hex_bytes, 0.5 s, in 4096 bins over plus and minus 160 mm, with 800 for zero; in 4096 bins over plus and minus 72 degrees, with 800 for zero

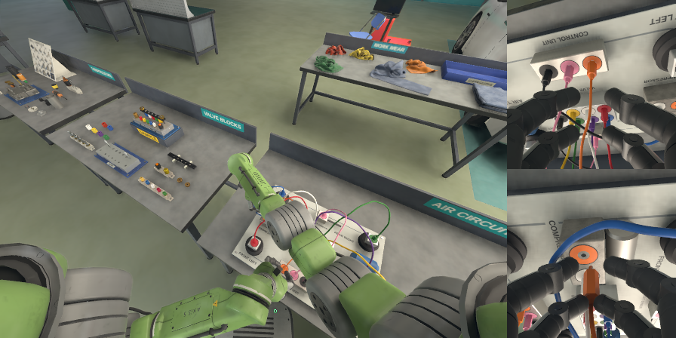R 48 744 377, 38 88 -27, 56 1 83, 20, tips 19 -18 147, 18 18 147, -18 9 146, -18 -10 147. L 79 667 109, 34 88 32, -69 0 72, 19, tips 18 18 147, 18 -17 146, -18 -18 147, -18 18 147. Base. Camera 865, 0 78 63, 100 0 0

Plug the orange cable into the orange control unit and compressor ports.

8177BD83E7F5801803D818008008008008008008008008008008008007E98007C78037FC7FEDA3800800800800800800800800800800800800800800800
